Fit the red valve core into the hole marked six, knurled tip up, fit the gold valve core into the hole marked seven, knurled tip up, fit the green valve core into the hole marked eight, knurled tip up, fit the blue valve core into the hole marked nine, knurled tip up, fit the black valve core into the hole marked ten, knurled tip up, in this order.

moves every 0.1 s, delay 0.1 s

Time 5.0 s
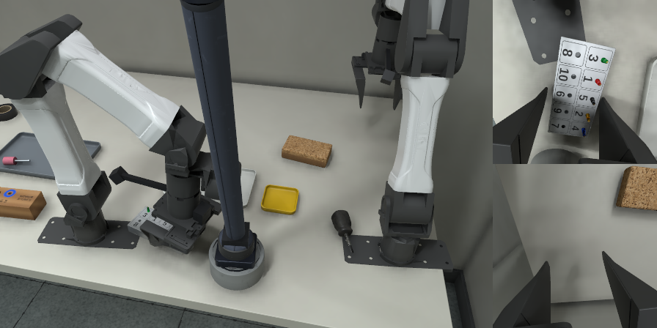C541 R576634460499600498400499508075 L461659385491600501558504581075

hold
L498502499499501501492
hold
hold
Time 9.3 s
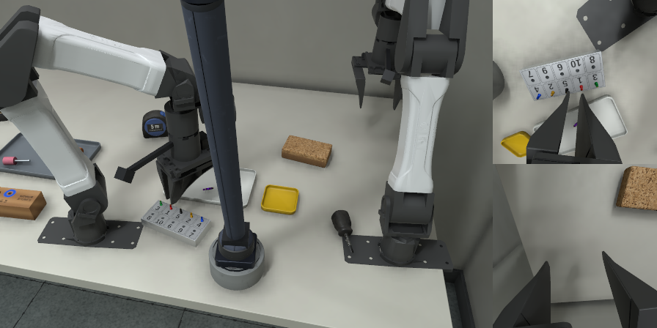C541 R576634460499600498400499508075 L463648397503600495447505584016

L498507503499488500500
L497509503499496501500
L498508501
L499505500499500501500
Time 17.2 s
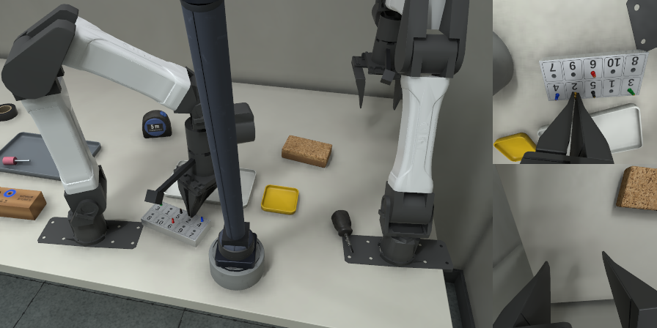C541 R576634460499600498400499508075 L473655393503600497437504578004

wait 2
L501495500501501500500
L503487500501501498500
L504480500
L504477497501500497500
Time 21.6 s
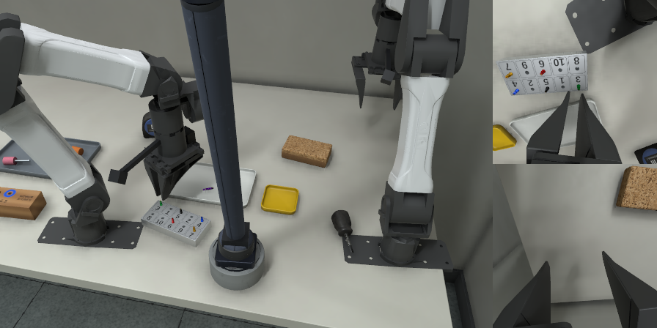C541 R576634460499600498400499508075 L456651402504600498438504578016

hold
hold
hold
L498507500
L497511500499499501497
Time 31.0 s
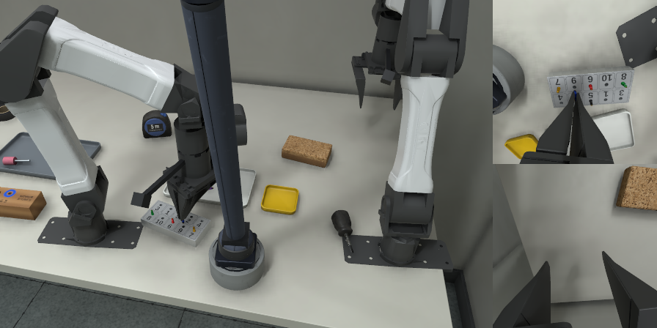C541 R576634460499600498400499508075 L469651387502600497438504578003

L499509499
L499510499
L499510499
L498510499
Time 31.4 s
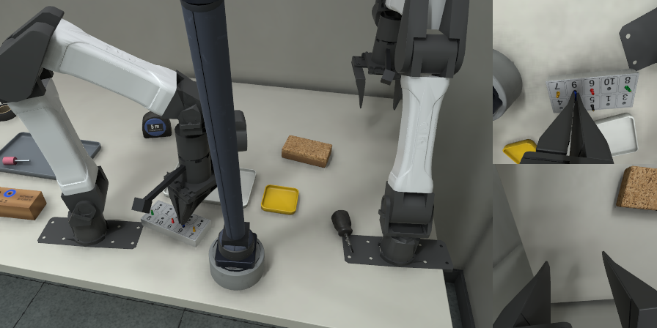C541 R576634460499600498400499508075 L469654386502600497438504579003

L498509500
L498508500
hold
hold
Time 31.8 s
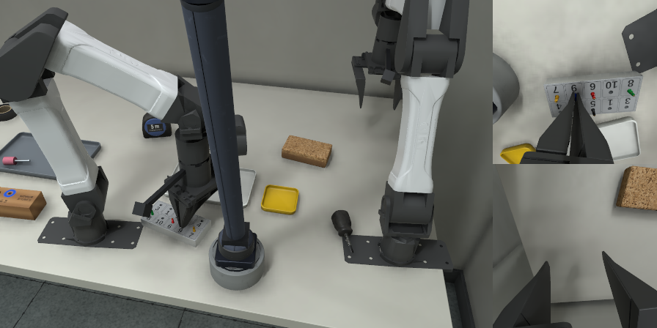C541 R576634460499600498400499508075 L469656386502600497438504579003

L498504499500500501513
hold
hold
hold
L500498500500500500500
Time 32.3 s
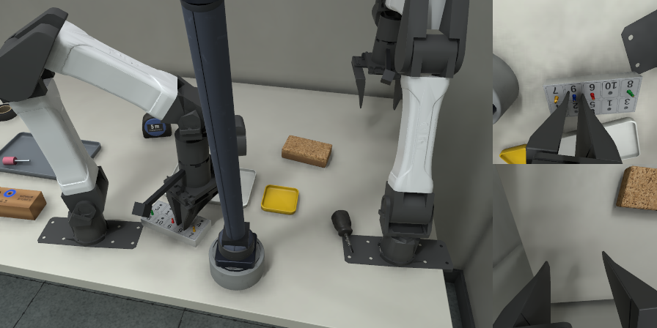C541 R576634460499600498400499508075 L469656386502600497438504579016

L501488501500500499500
L501481504501500498500
L503479509501500496500
L501483515
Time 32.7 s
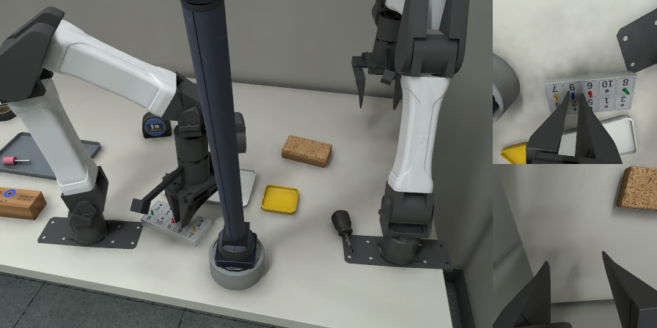C541 R576634460499600498400499508075 L468653387501600497438503579016

L499490519
L497498519500499500500
L495505517500499501500
L495509512500500502500
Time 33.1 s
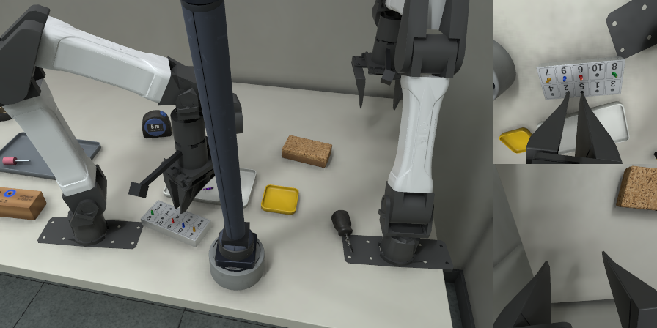C541 R576634460499600498400499508075 L467649393503600497438504578016

L496511507
L497509503
L498505502
hold
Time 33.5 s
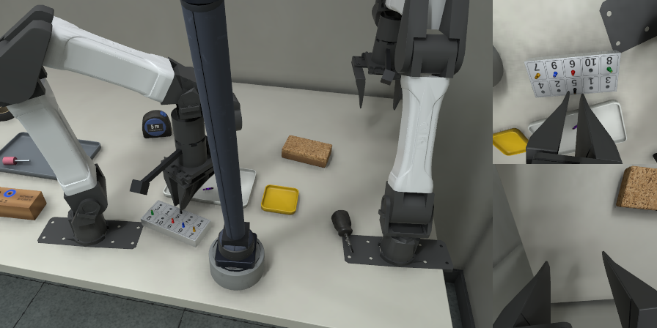C541 R576634460499600498400499508075 L467652396502600497438504578016

hold
L499507501
L499511501500500501497
L498512501
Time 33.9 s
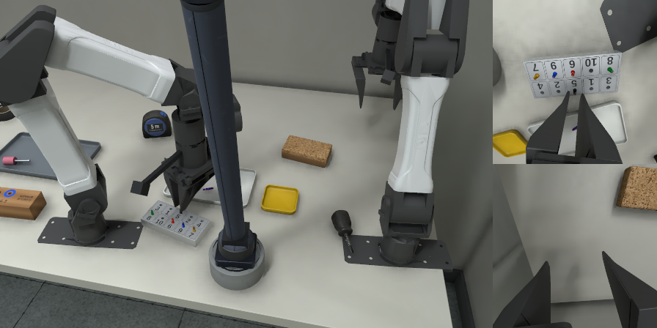C541 R576634460499600498400499508075 L467654396502600497438503578014

L498510501
hold
hold
hold
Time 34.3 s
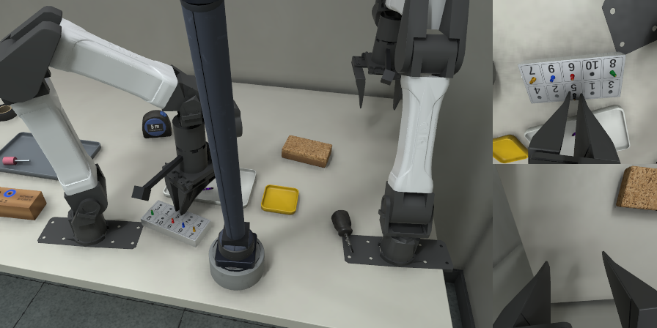C541 R576634460499600498400499508075 L467656396502600497438503578013

L498503501500500501487
hold
hold
hold
hold
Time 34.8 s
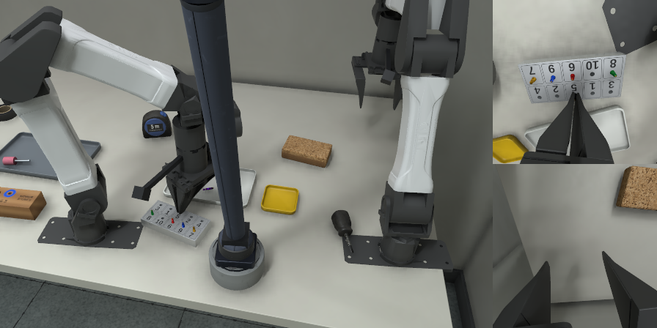C541 R576634460499600498400499508075 L467656396502600497438504578004

hold
L500495502500500500500
L501487502500500498500
L501480502501500498500
L500477501
L494480498501501499500
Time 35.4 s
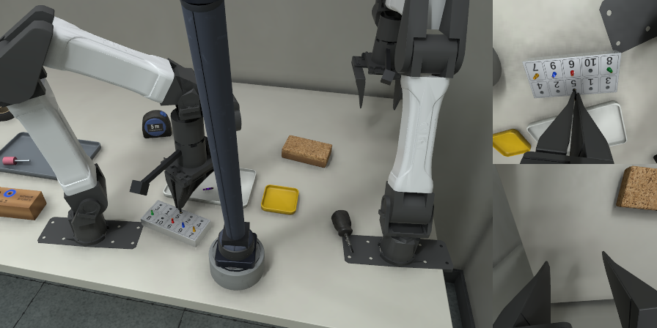C541 R576634460499600498400499508075 L466651396503600497438504578004

L487485494500501500500
L483492493
L481498493500501500500
L482504494
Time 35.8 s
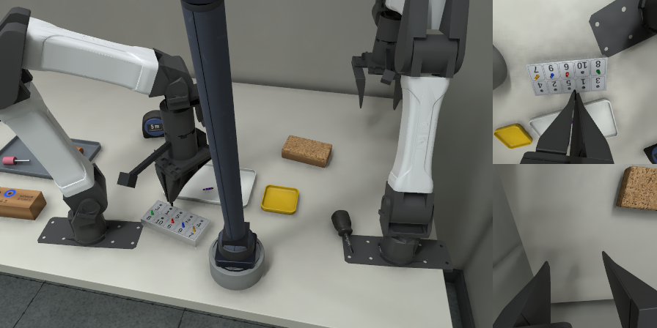C541 R576634460499600498400499508075 L462646394504600497438504579004

L486507495500501500500
L491510496500502501500
L495512496500503502500
L498509497
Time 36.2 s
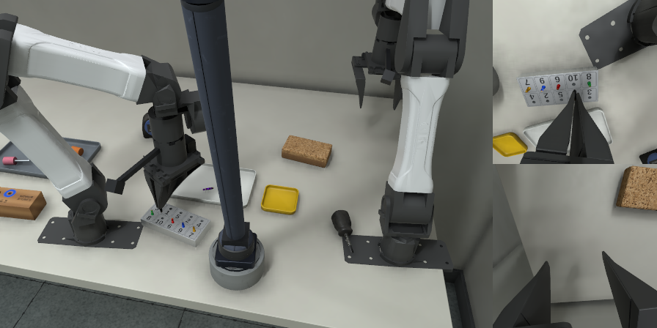C541 R576634460499600498400499508075 L458649393503600497439504579004

hold
hold
hold
L499505500
L500507500
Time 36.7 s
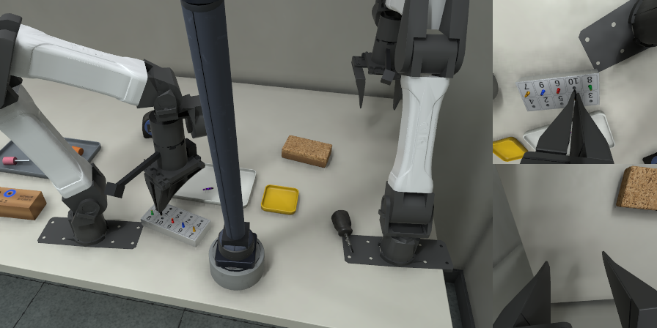C541 R576634460499600498400499508075 L458650392502600497440504580004

L500508500
L500509500
L499509500
L498510500
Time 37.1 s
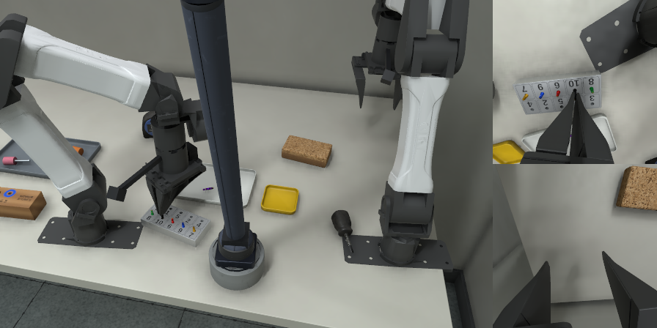C541 R576634460499600498400499508075 L458653392502600497440504580004

L499510500
L499509500
L499506500
L498504500
